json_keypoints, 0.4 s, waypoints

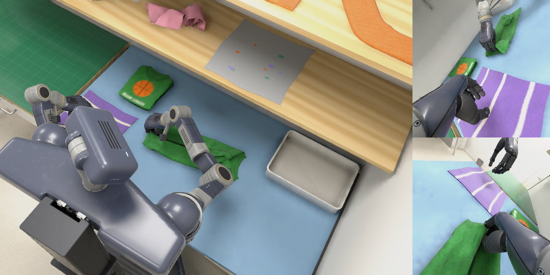R 462 152 823, 0 0 -100, -15 99 0, 0, tips 11 57 117, 20 53 124, 2 52 124, -13 50 122, -27 52 109. L 335 411 902, 0 0 -100, -83 56 0, 27, tips 15 -26 124, 21 -67 125, 4 -68 125, -12 -68 122, -28 -70 110. Base. Camera -202 -395 2224, 47 22 -86, 50 -87 6
{"right": {"points": [461.9, 151.3, 942.7, 463.4, 141.8, 822.6, 460.5, 161.6, 822.7], "thumb": [11.0, 57.1, 116.9], "index": [20.5, 53.3, 124.1], "middle": [1.6, 52.2, 124.0], "ring": [-12.5, 49.9, 121.8], "little": [-27.1, 51.8, 109.3]}, "left": {"points": [334.9, 410.8, 1022.0, 315.3, 424.0, 902.1, 354.1, 397.7, 902.0], "thumb": [15.2, -25.6, 124.4], "index": [20.8, -67.4, 125.3], "middle": [3.6, -67.5, 125.1], "ring": [-12.5, -68.2, 121.7], "little": [-27.6, -69.8, 109.7]}, "base": [0.0, 0.0, 0.000]}

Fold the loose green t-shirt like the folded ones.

{"right": {"points": [461.5, 153.2, 940.0, 463.3, 143.7, 820.0, 460.4, 163.5, 820.0], "thumb": [19.5, 72.5, 107.3], "index": [19.8, 36.4, 116.7], "middle": [4.3, 44.8, 120.0], "ring": [-12.5, 50.8, 121.8], "little": [-28.0, 52.7, 109.4]}, "left": {"points": [334.8, 411.4, 1021.8, 315.2, 424.6, 901.8, 354.0, 398.4, 901.7], "thumb": [14.9, -26.4, 125.1], "index": [20.5, -67.4, 125.5], "ring": [-12.7, -67.4, 121.8], "little": [-27.5, -69.9, 109.6]}, "base": [-0.5, 0.0, 0.000]}
